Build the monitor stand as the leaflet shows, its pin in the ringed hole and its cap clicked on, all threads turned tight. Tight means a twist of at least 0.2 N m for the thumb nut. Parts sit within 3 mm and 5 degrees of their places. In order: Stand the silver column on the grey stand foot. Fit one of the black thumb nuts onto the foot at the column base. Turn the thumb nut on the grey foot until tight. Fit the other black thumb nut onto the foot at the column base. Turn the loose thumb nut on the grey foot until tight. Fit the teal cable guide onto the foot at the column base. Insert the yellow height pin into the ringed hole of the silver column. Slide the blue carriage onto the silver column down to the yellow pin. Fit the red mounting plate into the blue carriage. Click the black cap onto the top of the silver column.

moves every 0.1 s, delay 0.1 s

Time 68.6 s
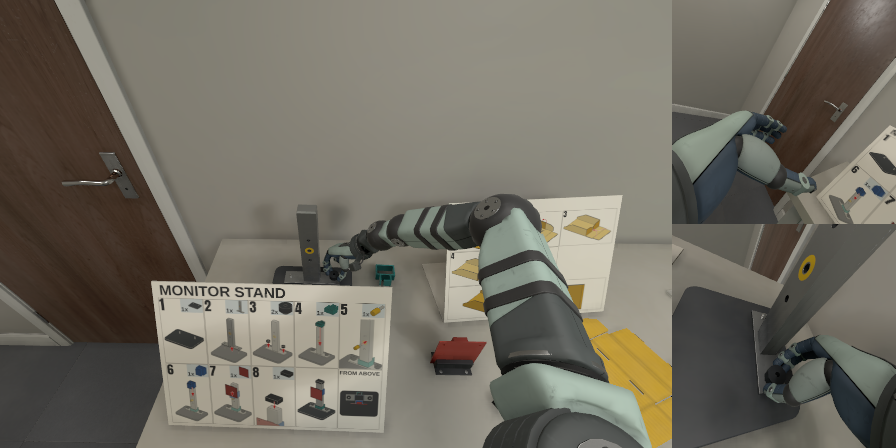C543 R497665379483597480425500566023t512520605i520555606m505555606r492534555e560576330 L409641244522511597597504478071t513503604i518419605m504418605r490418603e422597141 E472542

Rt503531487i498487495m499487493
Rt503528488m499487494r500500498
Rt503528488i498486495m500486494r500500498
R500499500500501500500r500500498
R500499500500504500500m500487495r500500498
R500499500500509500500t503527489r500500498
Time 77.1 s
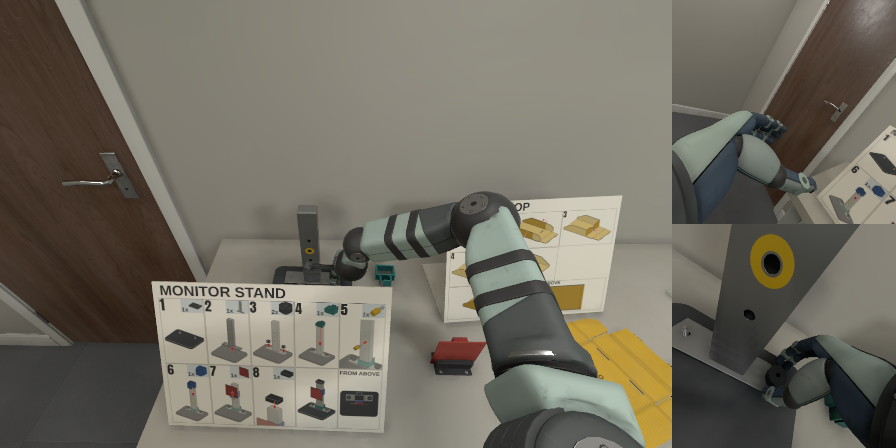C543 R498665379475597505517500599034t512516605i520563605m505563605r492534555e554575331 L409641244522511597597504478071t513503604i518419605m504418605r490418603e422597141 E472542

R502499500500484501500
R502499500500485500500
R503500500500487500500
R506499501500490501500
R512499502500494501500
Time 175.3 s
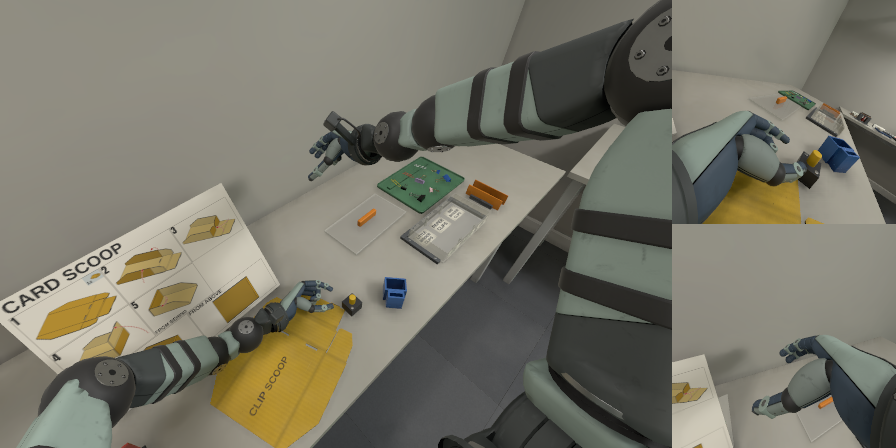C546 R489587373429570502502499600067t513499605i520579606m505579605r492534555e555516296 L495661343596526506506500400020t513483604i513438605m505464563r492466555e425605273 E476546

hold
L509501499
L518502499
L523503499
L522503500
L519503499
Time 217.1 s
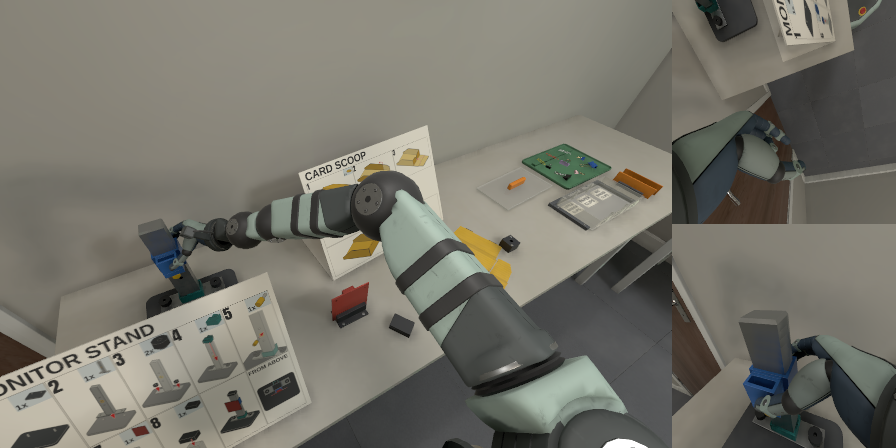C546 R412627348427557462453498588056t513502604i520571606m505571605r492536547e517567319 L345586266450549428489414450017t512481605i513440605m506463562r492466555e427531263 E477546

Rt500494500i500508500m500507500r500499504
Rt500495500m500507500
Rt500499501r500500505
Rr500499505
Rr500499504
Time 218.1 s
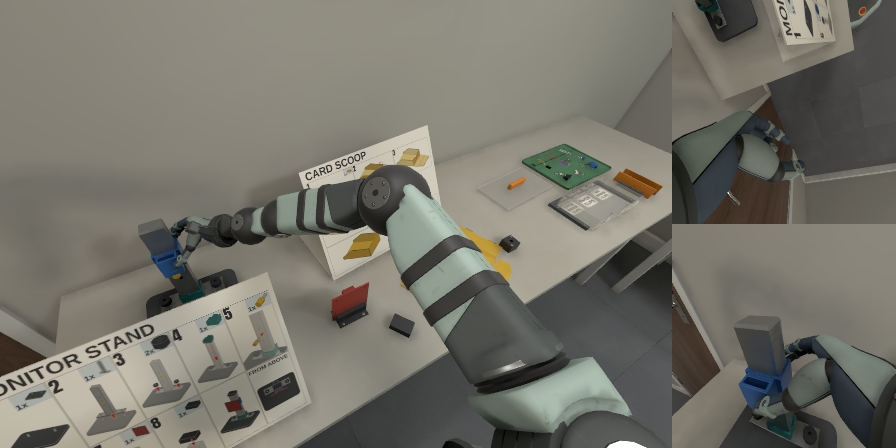C546 R415624349427557463453497588068t512499605i520579606m505579605r492534555e519565320 L345586266450549428489414450017t512481605i513440605m506463562r492466555e427531263 E477546

R513490505
R510493503
hold
hold
hold
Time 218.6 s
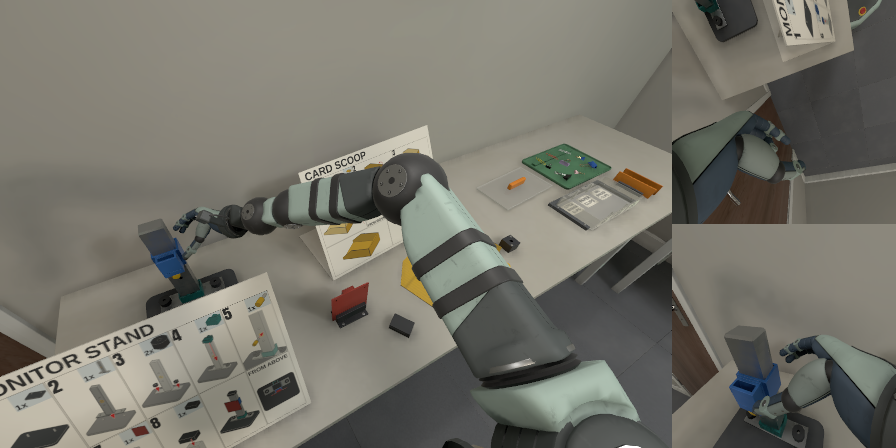C546 R420621352427557462453498588068t512499605i520579606m505579605r492534555e523562321 L345586266450549428489414450017t512481605i513440605m506463562r492466555e427531263 E477546

hold
R512500499m500499500
R526501500t500504500i499497500m500496500
R539502501499499499500t500507500i499493500m500492500
R548504500498499498500t500510500i500490500m500490500e536494507
R552506499498500497500t500510500i500490500m500489500
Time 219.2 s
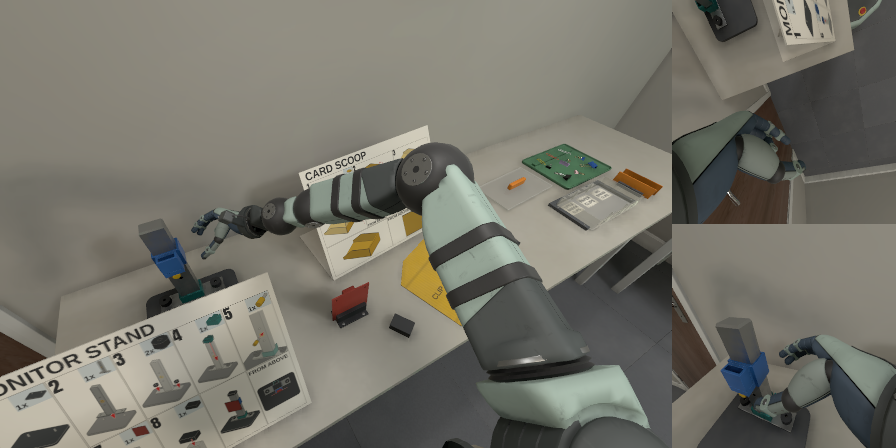C546 R431622352428558462452499588058t512503605i520575606m505574605r492534555e531559323 L345586266450549428489414450017t512481605i513440605m506463562r492466555e427531263 E477546

R553507499498500497500t500510500i500490500m500489500
R552508498498500496500t500510500i500490500m500488500
R551510497498500497500t500510500i500489500m500495500
R551511496498500498500t500509500i500494500m500495500
R551512496t500503500i500495500m500497500
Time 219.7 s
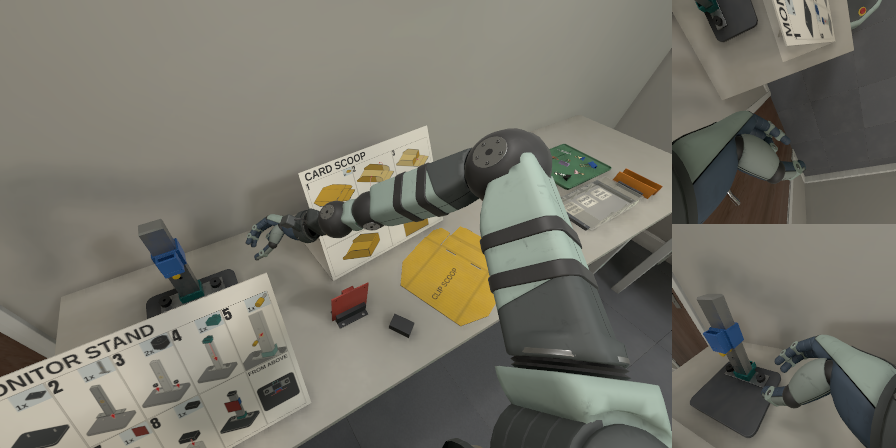C546 R459627352431560460453505588029t512518605i520559606m505559606r492534555e551555324 L345586266450548428489414450017t512481605i513440605m506463562r492466555e427531263 E477546

R551512497499499501500t500501500m500499500
R551514497t500504499i500496499m500497499
R551514497500500502500t500502500i500500499m500499500
R551513498500500503500
R551513498500500503500
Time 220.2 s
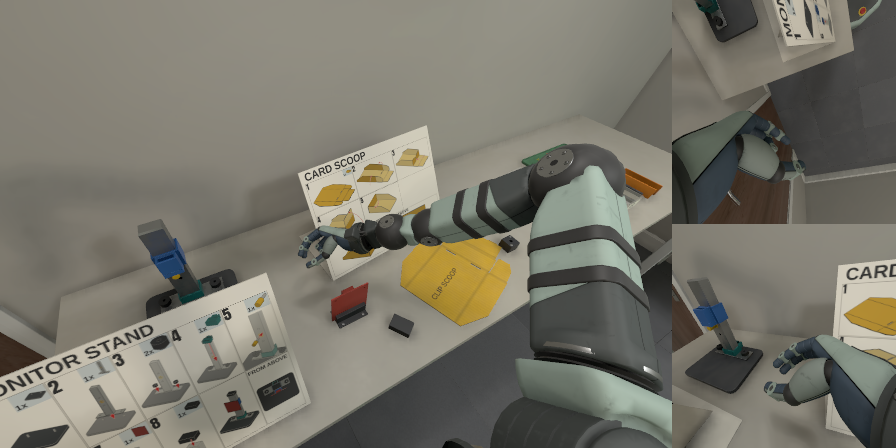C546 R486635351430558459453505588020t513522605i520555605m505556605r492534555e571558320 L345586266450548428489414450017t512481605i513440605m506463562r492466555e427531263 E477546

R551513498501500503500
R551514499501499503500
R551514499501499503500e529518485
R548515498500500502500
R543515497500500502500
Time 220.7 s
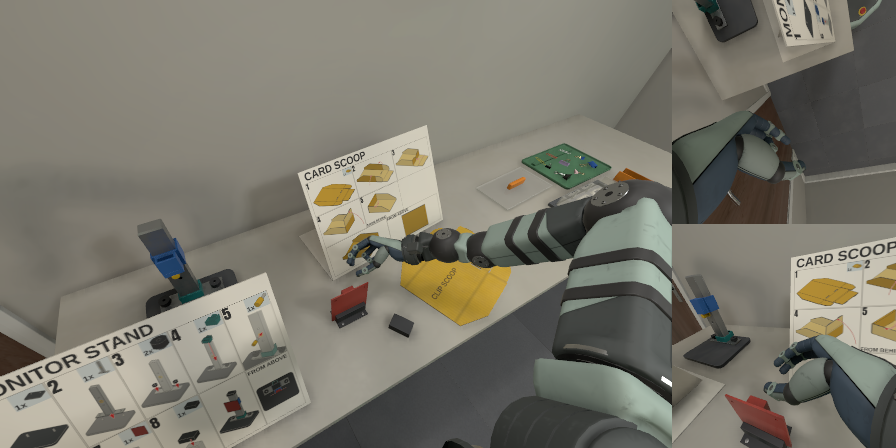C546 R513642351427555459452501588021t512522605i520556605m505556605r492534555e589565313 L345586266450548428489414450017t512481605i513440605m506463562r492466555e426531263 E477546

R530513495500500502500
R517512494500500502500
R507506496
hold
R499499499
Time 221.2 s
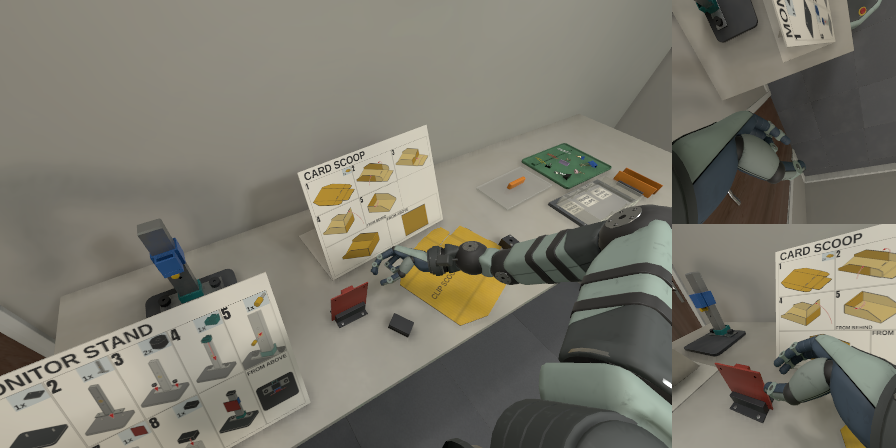C546 R525648350425552459452500588021t512522605i520556605m505556605r492534555e595572309 L345585266450548428489414450017t512481605i513440605m506463562r492466555e426531263 E477546

hold
R498500498
R492503495500500499500
R484506492500500498500
R480508490
R481509490
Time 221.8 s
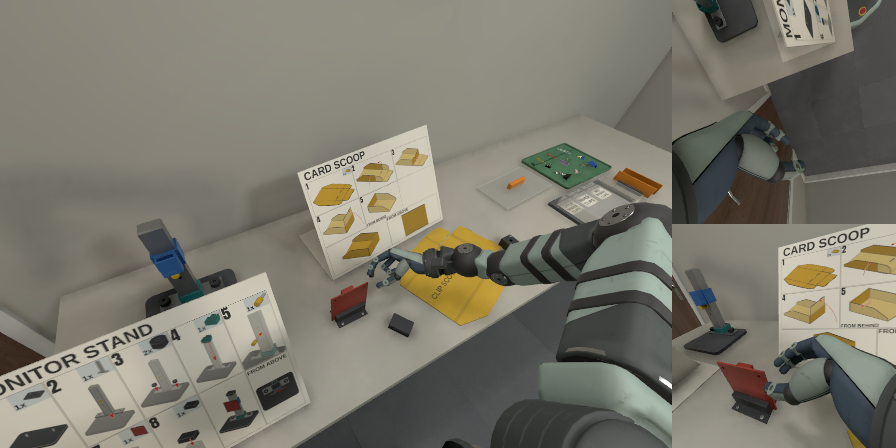C546 R521649348426553459452501588021t512522605i520556605m505556605r492534555e594572311 L344585266450548428489414450017t512481605i513440605m506463562r492466555e426531263 E477546

R485508491499500500500
R489506492
R494503495
hold
hold
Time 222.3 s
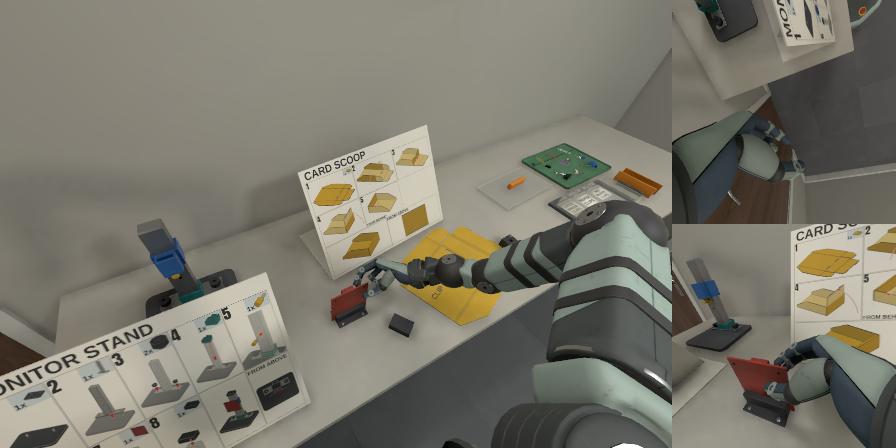C546 R514654344426553459452502588021t512522605i520556605m505556605r492534555e590574314 L345586266450548428489414450017t512481605i513440605m506463562r492466555e426531263 E477546

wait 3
R499499499
R498499499
hold
hold
R500499499
Rt500503500m500498500
Rt500506500i500497501m500494500
hold
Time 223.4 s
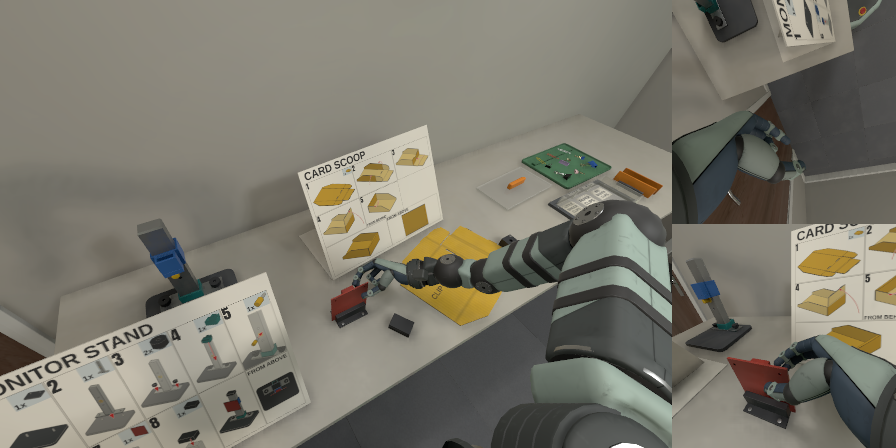C546 R514654345426553459452502588021t513523605i520556605m505556605r492534555e590574314 L345585266450548428489414450017t512481605i513440605m506463562r492466555e426531263 E477546

Rt500506500i500496501m500494500
Rt500506500i500494500m500494500
Rt500506500i500493500m500494500
Rt500506499i500493499m500494499
Rt500502499i500493499m500495499
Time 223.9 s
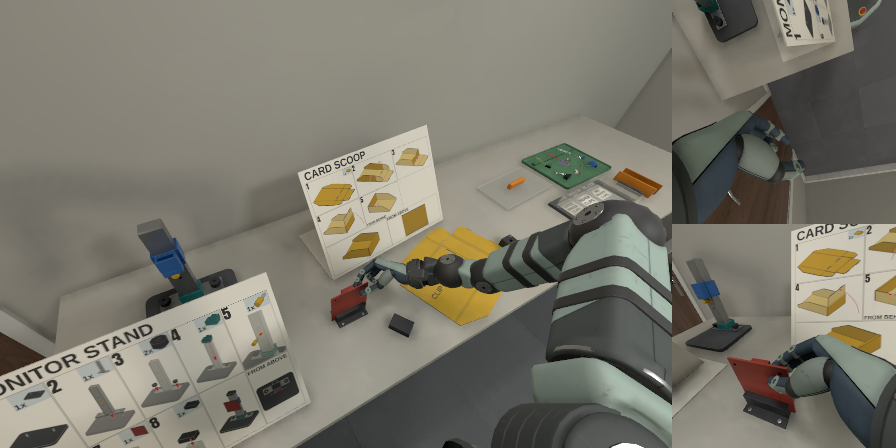C546 R514654345426553459452502588005t513531605i520550606m505547606r492534555e590574314 L345585266450548428489414450017t512481605i513440605m506463562r492466555e426531263 E477546

R500498499t500504499i500498499m500498499
R500490499t501509497i499497499m499496498r500500499
R500482499t502515495i498496498m499494497r500500497
R499478499t502516494i498494498m499493496
R499476499
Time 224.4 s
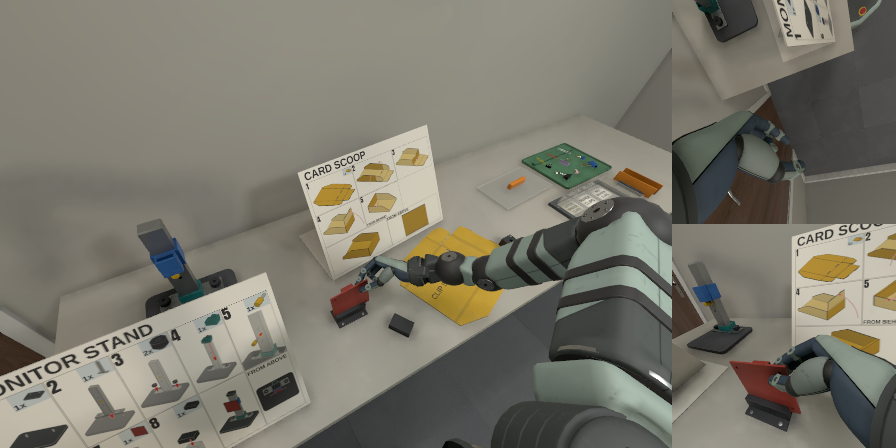C546 R514650344426553459452502588000t512533605i520545605m505544605r492534554e591571313 L345586266450548428489414450017t512481605i513440605m506463562r492466555e426531263 E477546

R494475500r500500498
R486476502500500501500r500500498
R472477506499499502500i499493497r500500498
R459479509498498502500
R451482509497498502500m500494497r500500498
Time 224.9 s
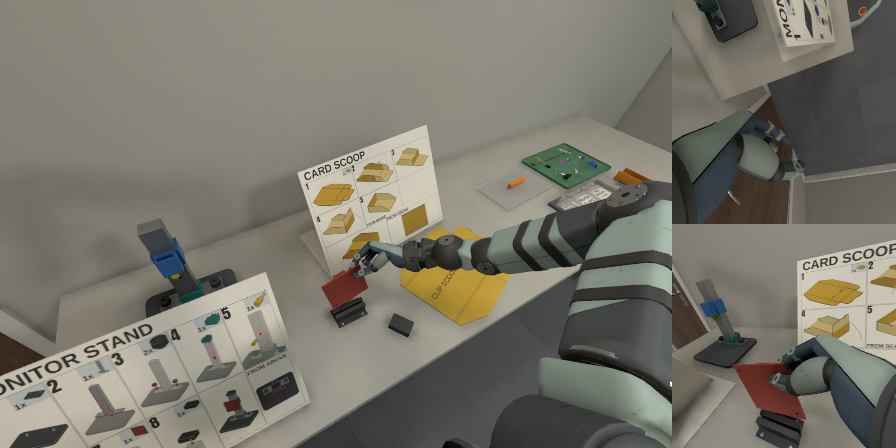C546 R507638346426552458452501588000t513534604i519545605m505544605r492534551e590564312 L344585266450548428489414450017t512481605i513440605m506463562r492466555e426531264 E477546

R449484507497499503500
R449486504498499503500
R449486501499499503500t501514494r500501498
R449487497499499502500
R449487495499500502500
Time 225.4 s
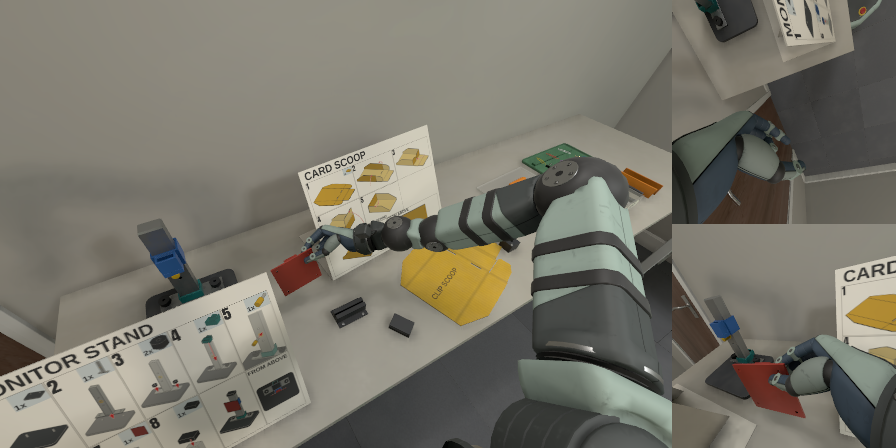C546 R481630349425547454449503586000t513534604i520545605m505544605r492534548e573562321 L345586266450548428489414450017t512481605i513440605m506463562r492466555e427531263 E477546

R449487493500501502500
R449486491501501502500t501514495r500501499
R450484489502502501500
R452482489502502501500
R452479490503502501500
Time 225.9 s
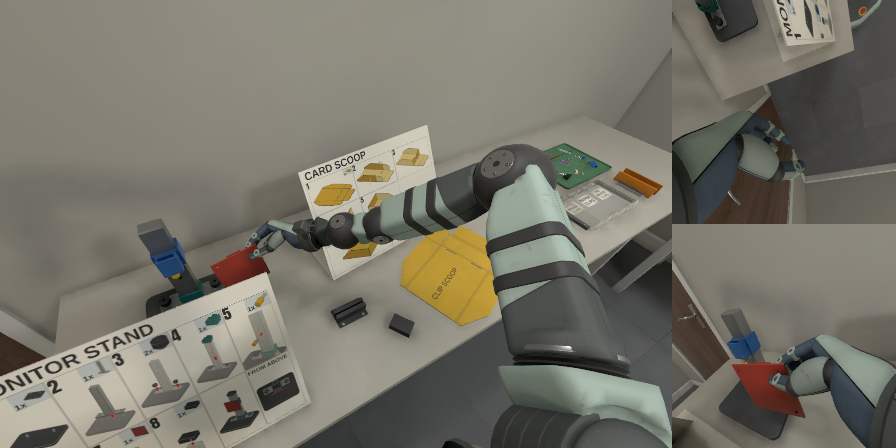C546 R453623345423545454450502586000t512534604i520545605m505544605r492536547e554560325 L345586266450548428489414450017t512481605i513440605m506463562r492466555e427531263 E477546

R453478490503503501500e466494498
R455478492503504501500
R458481493503503501500
R468490497503502501500
R479498500502502501500
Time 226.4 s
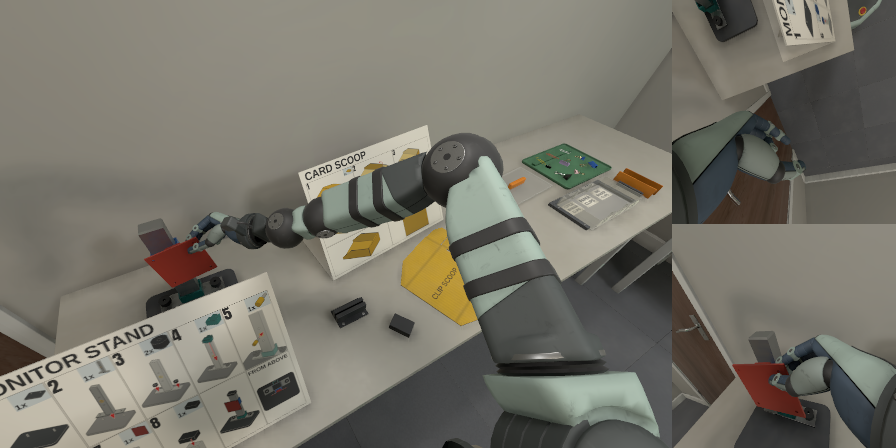C546 R428612341420546460454496589000t512534604i520545605m505544605r492536546e536556323 L345586266450548428489414450017t512481605i513440605m506463562r492466555e427531263 E477546

R491501501
hold
hold
R502499499
hold
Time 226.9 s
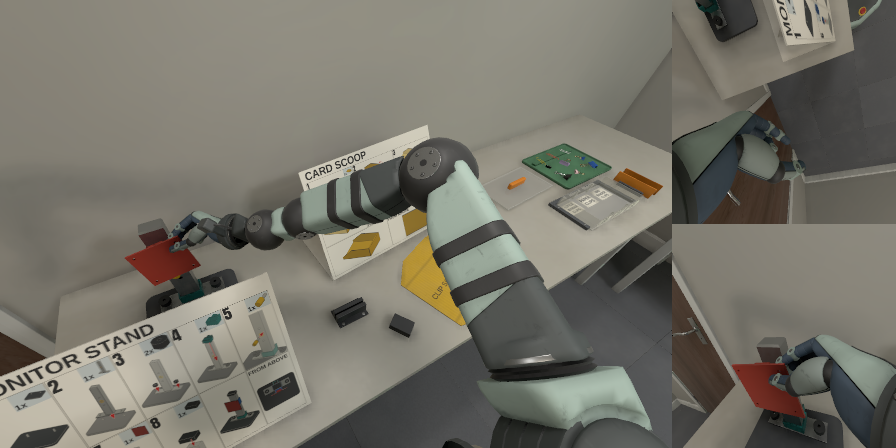C546 R422612341419546463455494589000t512534604i520545605m505544605r492536546e531557322 L345586266450548428489414450017t512481605i513440605m506463562r492466555e427531263 E477546

R501500501500500501500
R501502502500499503500
R502502502499499504500
R502501502499499504500
R501501501499499504500
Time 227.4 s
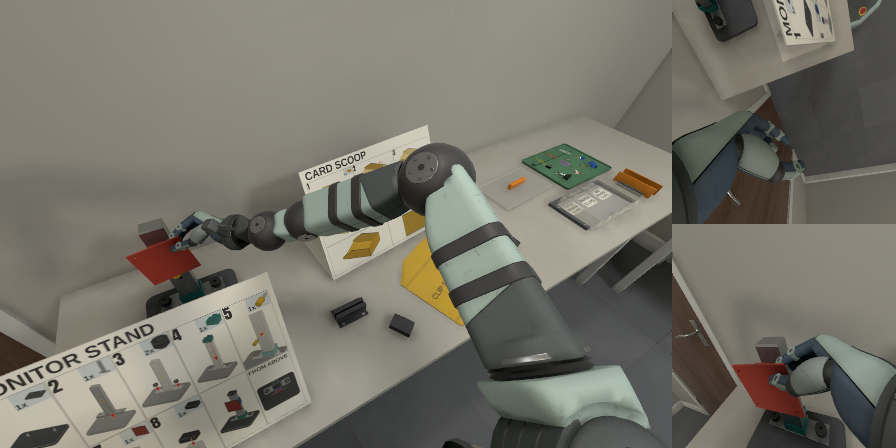C546 R422613342418543462455494589000t512534604i520545605m505544605r492536546e531560323 L345586266450549428489414450017t512481605i513440605m506463562r492466555e427531263 E477546

R501502501499499504500
R501502501499499504500
R501501501500499504500
R501501501500499504500
R501501501499500504500
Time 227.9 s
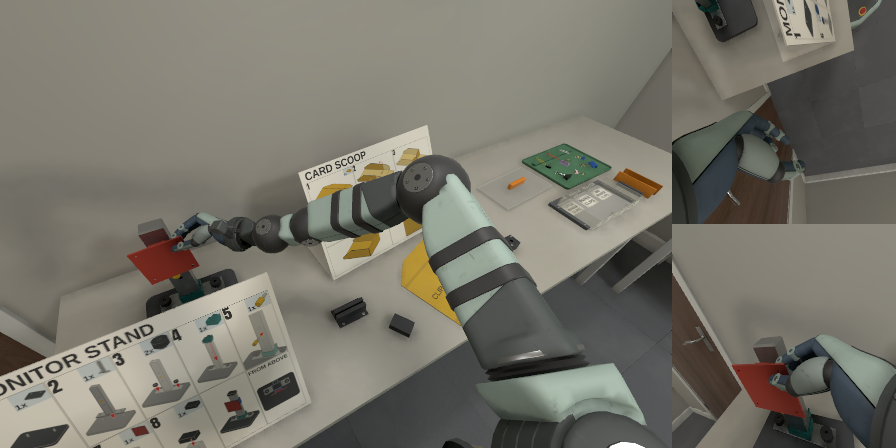C546 R422614343416537459454492588000t512534604i520545605m505544605r492536546e532565324 L345586266450549428489414450017t512481605i513440605m506463562r492466555e427531263 E477546

hold
hold
hold
Rt500514495m500495498
hold
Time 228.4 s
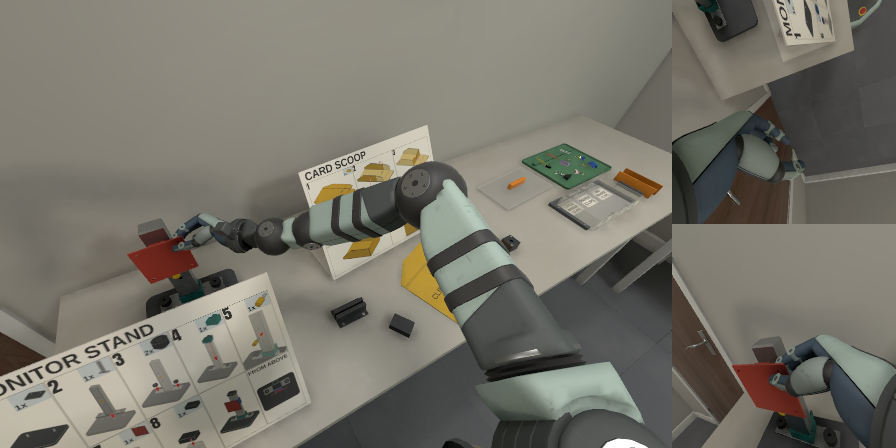C546 R422615343415533459454491588000t512534604i520545605m505544605r492536546e532567324 L345586266450549428489414450017t512481605i513440605m506463562r492466555e427531263 E477546

hold
hold
hold
hold
hold
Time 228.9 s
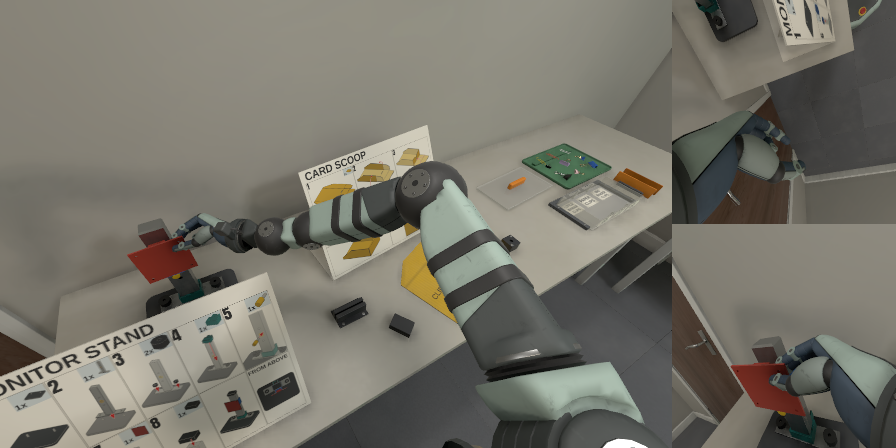C546 R422615343415533459454491588000t512534605i520545605m506544605r492536546e532567324 L345586266450548428489414450017t512481605i513440605m506463562r492466555e427531263 E477546

hold
hold
R501499499499501500500
R501498499498502500500
R501498499498502500500
R501500499
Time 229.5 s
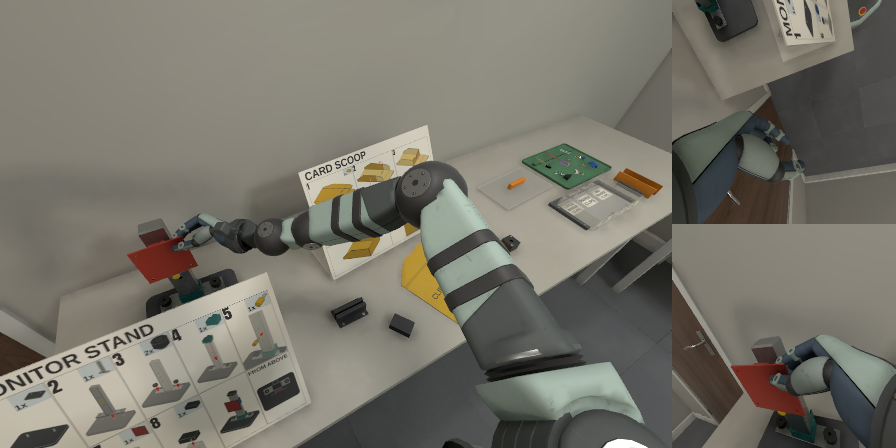C546 R422615343415533460455492589000t512534605i520545605m506544605r492536546e532567324 L345586266450548428489414450017t512481605i513440605m506463562r492466555e427531263 E477546

R501503499
R501505499
R501504499
R501504499
R502503499
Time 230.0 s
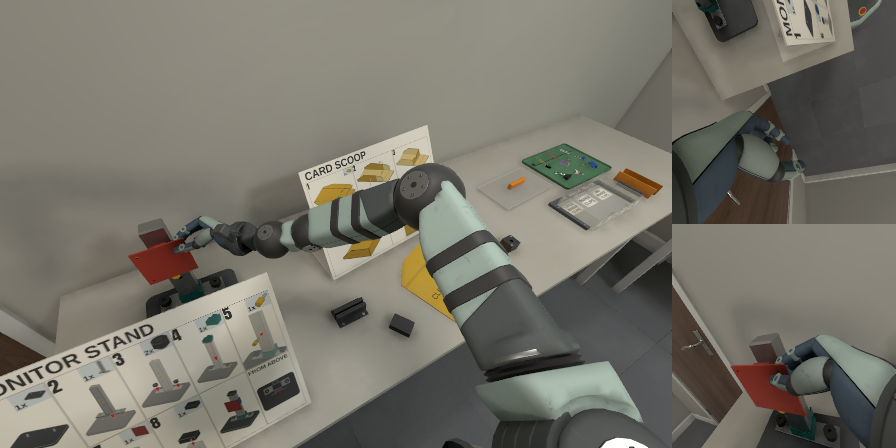C546 R421616343414533460456493589000t512534605i520545605m506544605r492536546e531568324 L345586266450548428489414450017t512481605i513440605m506463562r492466555e427531263 E477546

R502502499
hold
hold
hold
hold
hold
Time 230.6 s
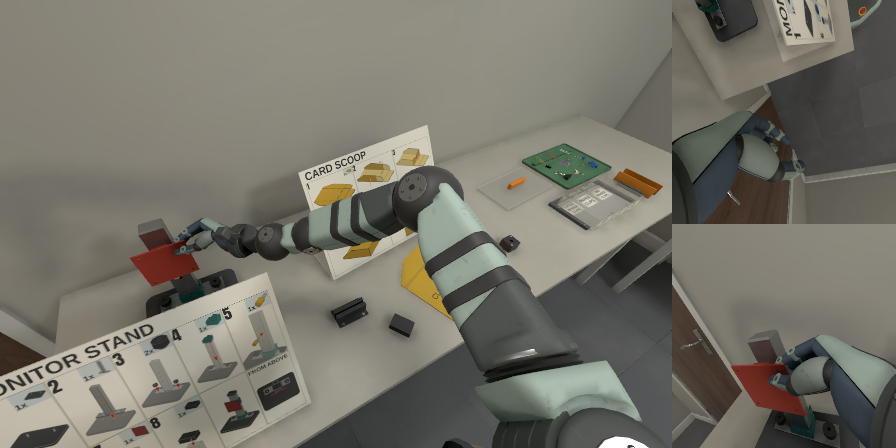C546 R422618343414533460456493589000t512534605i520545605m506544605r492536546e531569324 L345586266450549428489414450017t512481605i513440605m506463562r492466555e427531263 E477546

hold
R501505499499500499500
R501512499
R501513499499500500500
R501508499
R502504499t502514495m499493497
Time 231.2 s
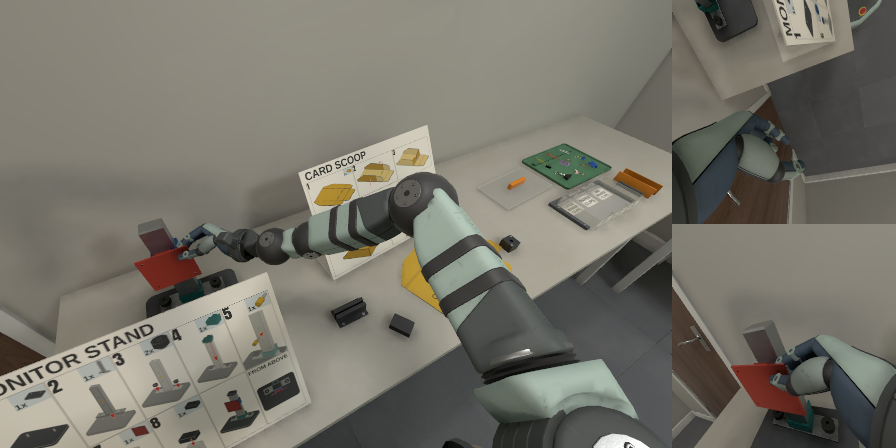C546 R421622343415533460456495590000t512534605i520545605m506544605r492536546e530571324 L345586266450549428489414450017t512481605i513440605m506463562r492466555e427531263 E477546

R502500499
hold
hold
hold
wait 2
Rt501513495i499494498m500494497
